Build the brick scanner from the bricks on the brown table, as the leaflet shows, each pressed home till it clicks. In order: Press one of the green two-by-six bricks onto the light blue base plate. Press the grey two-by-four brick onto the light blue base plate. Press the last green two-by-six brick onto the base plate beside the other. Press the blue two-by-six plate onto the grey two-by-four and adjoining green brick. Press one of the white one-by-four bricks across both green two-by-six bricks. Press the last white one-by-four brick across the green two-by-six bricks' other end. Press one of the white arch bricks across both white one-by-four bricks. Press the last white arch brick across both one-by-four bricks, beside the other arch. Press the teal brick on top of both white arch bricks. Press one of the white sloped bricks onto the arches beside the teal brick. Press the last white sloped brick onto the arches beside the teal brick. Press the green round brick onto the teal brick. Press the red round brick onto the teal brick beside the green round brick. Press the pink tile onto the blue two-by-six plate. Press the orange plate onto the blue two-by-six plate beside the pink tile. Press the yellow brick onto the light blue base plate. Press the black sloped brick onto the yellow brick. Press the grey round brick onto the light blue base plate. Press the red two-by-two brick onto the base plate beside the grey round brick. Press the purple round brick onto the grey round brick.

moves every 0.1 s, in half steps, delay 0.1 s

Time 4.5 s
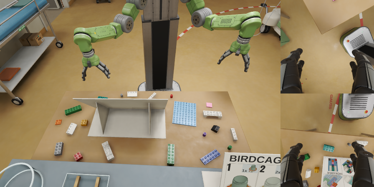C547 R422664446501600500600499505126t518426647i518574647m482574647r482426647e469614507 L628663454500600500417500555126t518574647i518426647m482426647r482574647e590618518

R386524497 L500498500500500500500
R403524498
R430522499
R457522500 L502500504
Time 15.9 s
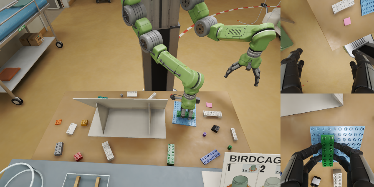C547 R552694391500600500519500598025t518481646i518522646m482521646r482480646e508617453 L628663424500600500415500553126t518574647i518426647m482426647r482574647e588618487

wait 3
R496498502
Rt500523490r500532484
R496500502
R496500502
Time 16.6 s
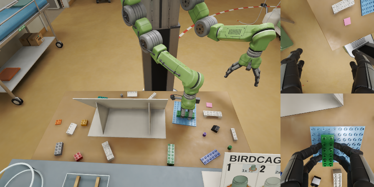C547 R552694391500600500519500598025t518481646i518522646m482521646r482480646e508617453 L628663424500600500415500553126t518574647i518426647m482426647r482574647e588618487

hold
hold
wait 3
R493500499
R490502497
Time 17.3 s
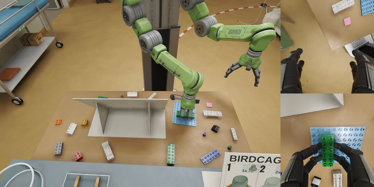C547 R551694391500600500519500598025t518481646i518522646m482521646r482480646e508617453 L628663424500600500415500553126t518574647i518426647m482426647r482574647e588618487

hold
R497504500
R500504500
R502504501
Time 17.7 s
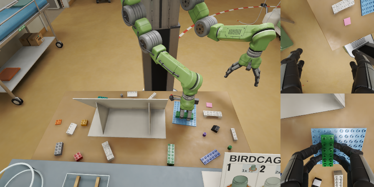C547 R550695390500600500519500598025t518481646i518522646m482521646r482480646e507617453 L628662424500600500415500553126t518574647i518426647m482426647r482574647e588618487

R500502500
R498502503
R498500503
R499500504
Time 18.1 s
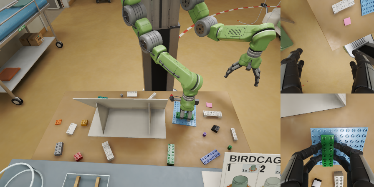C547 R551696390500600500519500598025t518481646i518522646m482521646r482480646e508617453 L628663424500600500415500553126t518574647i518426647m482426647r482574647e588618487

R502500501
R501500498
hold
R496500499
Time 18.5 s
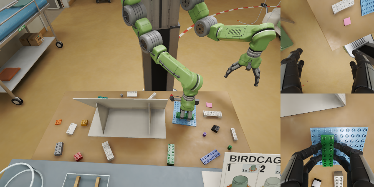C547 R551696390500600500519500598025t518481646i518522646m482521646r482480646e508617453 L628662424500600500415500553126t518574647i518426647m482426647r482574647e588618487

R494500501
R495502503
R496508505
R498514503
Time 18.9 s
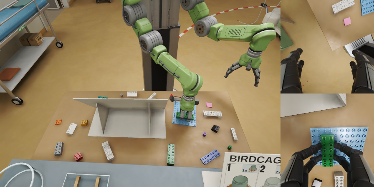C547 R551696390500600500519500598025t518481646i518522646m482521646r482480646e508617453 L628663424500600500415500553126t518574647i518426647m482426647r482574647e588618487

R498522503
R498528503
R498534503
R498540503503500500500
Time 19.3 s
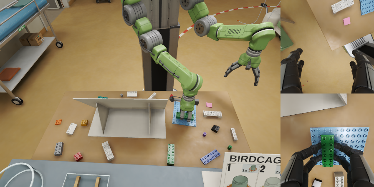C547 R551696390500600499520501598025t519481646i518522645m482521645r482481645e508616452 L628662424500600500415500553126t518574647i518426647m482426647r482574647e588618487

hold
R496532505
R496516505
R498500506
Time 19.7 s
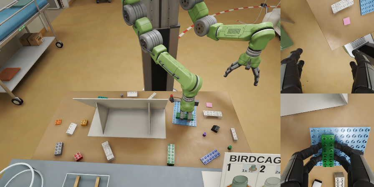C547 R551697390501600500520500598025t519482645i518522645m482522645r482481645e509616451 L628662425500600500415500553126t518574647i518426647m482426647r482574647e588618487

R498498506
hold
hold
hold
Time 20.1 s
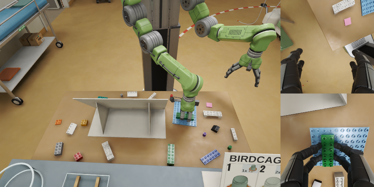C547 R551697390500600500520500598025t519481646i518522646m482522645r482481645e508617452 L629663423500600500415500553126t518574647i518426647m482426647r482574647e588618487

hold
hold
hold
R498498499t500512496i500482494m500482494r500517494
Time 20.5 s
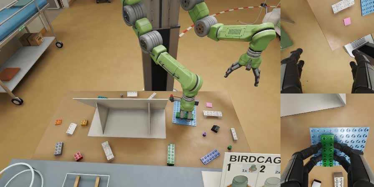C547 R551697390500600500520500598025t518481646i518522646m482522645r482481645e508617452 L628662424500600500415500553126t518574647i518426647m482426647r482574647e588618487

Rt500499500i500499500m500499500r500501500
Ri500501500m500501500r500499500
R498498503t500499500i500501500m500501500r500499500
R498494503t500499500i500501500m500501500r500499500
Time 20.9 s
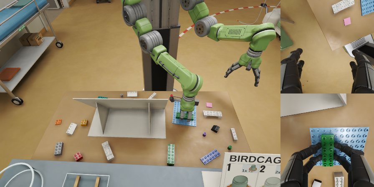C547 R551696390500600500520500598030t518479646i518524646m482524646r482478646e508617452 L628662424500600500415500553126t518574647i518426647m482426647r482574647e588618487

R499488502t500498500i500502500m500502500r500498500
R499470502t500492500i500507500m500507500r500493500
R493452505i500506500r500493500
R483432512i500503500m500503500
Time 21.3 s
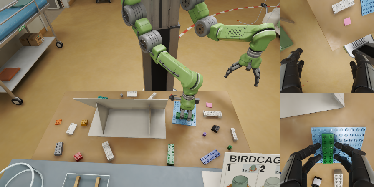C547 R551692390501600500520500598039t518474646i518529646m482528646r482474646e507617453 L628663424500600500415500553126t518574647i518426647m482426647r482574647e588618487

R472416519
R462400526
R451392533
R440392532
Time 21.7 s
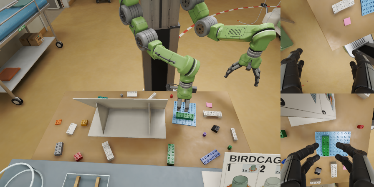C547 R545674394501600500520500598044t518471646i518530646m482530646r482471646e503617458 L628662424500600500415500553126t518574647i518426647m482426647r482574647e588618487

R432394525
R422400518
R415406512
R404418503
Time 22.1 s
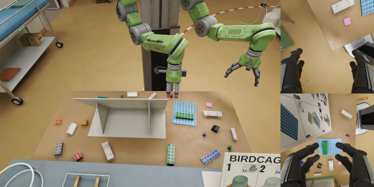C547 R530653399501600499520500598044t518471646i518530646m482530646r482471646e496612465 L628662424500600500415500553126t518574647i518426647m482426647r482574647e588618487

R394426496
R387438488
R383446485500500503500
R382454482
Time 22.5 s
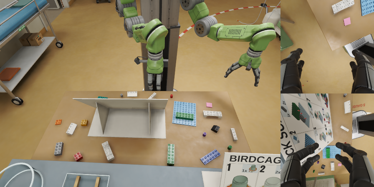C547 R509638397501600500520500598044t518471646i518530646m482530646r482471646e489602467 L628662424500600500415500553126t518574647i518426647m482426647r482574647e588618487

R387460483e474474485
R400470482
R418480484
R442494490
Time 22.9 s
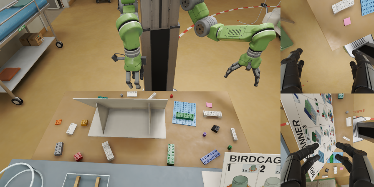C547 R487631393501600500520500598044t518471646i518530646m482530646r482471646e483596466 L628662424500600500415500553126t518574647i518426647m482426647r482574647e588618487

R465504496
R483506499
hold
hold
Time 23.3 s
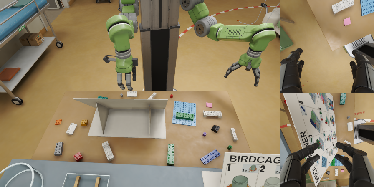C547 R480631392501600500520500598044t518471646i518530646m482530646r482471646e481596464 L628662424500600500415500553126t518574647i518426647m482426647r482574647e588618487

hold
hold
R500498503 L499498502
R500488503e500490500 L499488502e501492498
R500472503e501474498 L499472502e501476498
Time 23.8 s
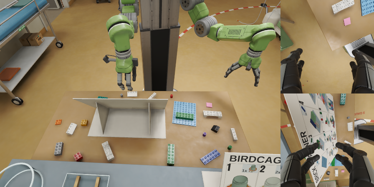C547 R480631392500600500520500598044t518471646i518530646m482530646r482471646e481596464 L628662424500600500415500553126t518574647i518426647m482426647r482574647e588618487

R499458502e501460498 L500458503e501460498
R498454503e501456498 L500454503e501454498
R498462503e500464500 L499462502e501462498
R500480503 L499478502e501478498
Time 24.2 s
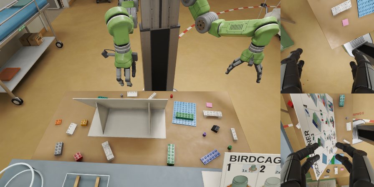C547 R480624392500600500520500598044t518471646i518530646m482530646r482471646e481588464 L628655424500600500415500553126t518574647i518426647m482426647r482574647e588611487

hold
hold
R499498502
hold
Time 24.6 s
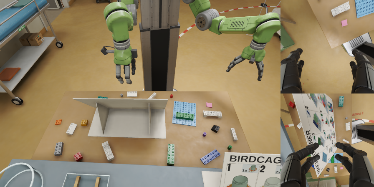C547 R480622392500600500520500598044t518471646i518530646m482530646r482471646e481586464 L628652424500600500415500553126t518574647i518426647m482426647r482574647e588608487

hold
B504498501
B513493503
B525486506
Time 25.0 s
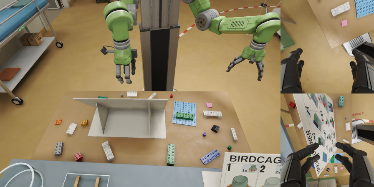C547 R480621391500600500519500598044t518471646i518530646m482530646r482471646e481586464 L628652424500600500415500553126t518574647i518426647m482426647r482574647e588608486

B535479508
B544474510
B549471511
B552470512
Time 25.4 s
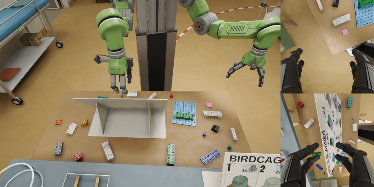C547 R476621374500600500517500599044t518471646i518530646m482530646r482471646e475586449 L623652410500600500414500551126t518574647i518426647m482426647r482574647e582608474

B551470512
B548472511
B542476510
B533482508
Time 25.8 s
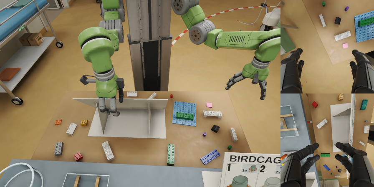C547 R470622349500600500514500599044t518471646i518530646m482530646r482471646e467586425 L615652390500600500412500548126t518574647i518426647m482426647r482574647e572608453

B522488505
B511494502
hold
hold
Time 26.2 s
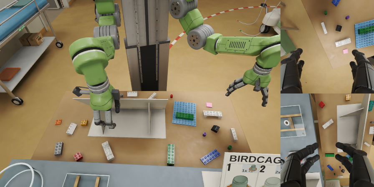C547 R468622340501600500512500599044t518471646i518530646m482530646r482471646e463586414 L613652383500600500411500546126t518574647i518426647m482426647r482574647e568608444

hold
hold
hold
hold
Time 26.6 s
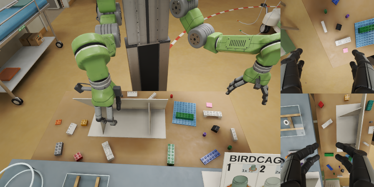C547 R469621342500600500512500599044t518471646i518530646m482530646r482471646e464586413 L614652384500600500411500546126t518574647i518426647m482426647r482574647e569608444

hold
hold
hold
hold
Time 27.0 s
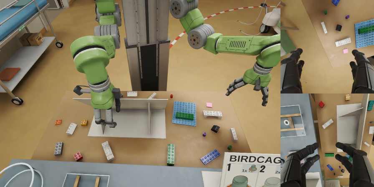C547 R468622341500600500512500599044t518471646i518530646m482530646r482471646e464586413 L613652383500600500411500547126t518574647i518426647m482426647r482574647e569608443

R482512504500502500500t500495500i500504500m500505500r500495500 L516498518
R462528503500506500500t500491500i500508500m500509500r500491500 L537496534
R441546507500514500500i500508500 L557492554
R426556511500524500500 L571490571
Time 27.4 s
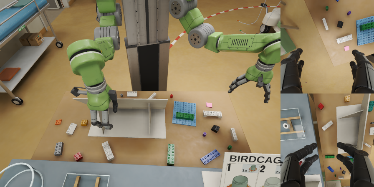C547 R463625341500600500515500599055t518464646i518535646m482536646r482465646e463588414 L619652388500600500411500547126t518574647i518426647m482426647r482574647e569608444

R411566514500538500500e477542513 L584490584
R401572514499546502500e476544512 L589490587e513492503
R398578514499552502500e487526507 L584494581e528488504
R396578513499554502500 L570498567
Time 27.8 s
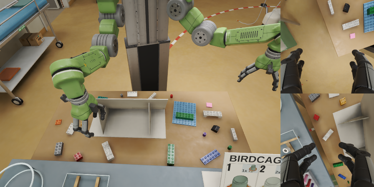C547 R444640343501600500542500591061t518462646i518539646m482539646r482462646e458597416 L636650405499600499411500547126t518574647i518426647m482426647r482574647e573606446

R396576513499554502500 L550504547
R396580513499552502500 L528514529
R397578511499552502500 L512510514
R396578513499552502500
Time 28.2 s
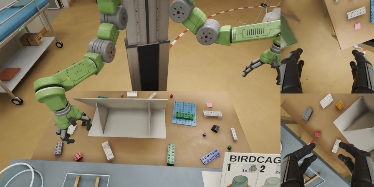C547 R423656346501600500573500568061t518462646i518539646m482539646r482462646e453603416 L645652414499600500411499547126t518574647i518426647m482426647r482574647e578605447

R395576514500554503500
R396576513500552503500
R399574512499550502500
R405572512499546502500
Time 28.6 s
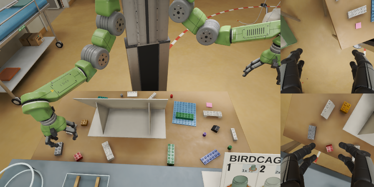C547 R402673348501600501593499537061t518462646i518539646m482539646r482462646e445608413 L645652414500600500411500547126t518574647i518426647m482426647r482574647e578606447

R419564510499534502500
R435556508499520502500
R457544507
R475532503499502504500
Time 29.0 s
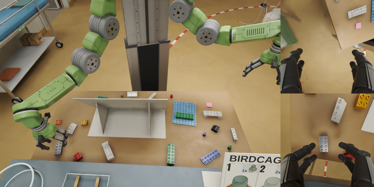C547 R386686350501600500599499516061t518462646i518539646m482539646r482462646e435609408 L645652414500600500411500547126t518574647i518426647m482426647r482574647e578606447

R489516501
hold
hold
R502498501500500500500
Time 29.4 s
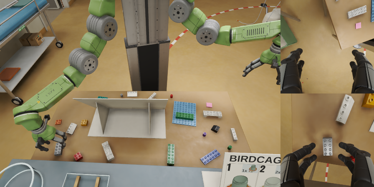C547 R384690350500600500599500515061t518462646i518539646m482539646r482462646e433608407 L645652414500600500411500547126t518574647i518426647m482426647r482574647e578606447

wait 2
R502498501
R502500501t500503500i500497500m500497500r500503500
R503518500t500505500i500495500m500495500r500505500
R502536497500498500500
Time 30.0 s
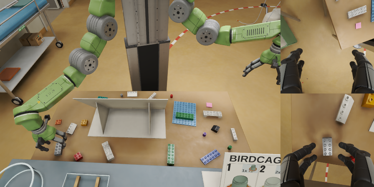C547 R384690350500600500599500515058t518463646i518538646m482537646r482463646e433608407 L645652414500600500411500547126t518574647i518426647m482426647r482574647e578606447

R503540500t500505500i500495500m500495500r500505500
R500530500t500505500i500495500m500495500r500505500
R500516503i500495500m500495500
Rt500504500i500495500m500495500r500504500
